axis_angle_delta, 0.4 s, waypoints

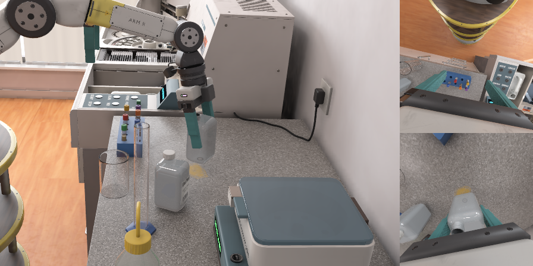R 803 -121 99, 22 -14 -97, 53 85 0, 70. L 507 79 256, 0 0 -100, 0 100 0, 110. Camera 667 -1291 672, 10 90 -43, 100 -8 6

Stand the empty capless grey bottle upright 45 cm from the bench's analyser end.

right position: 1.7 -7.4 0.6; rotation: 0.00 -0.01 1.00 21.5; gripper: 6.6
left rotation: 0.06 -1.00 0.04 0.1
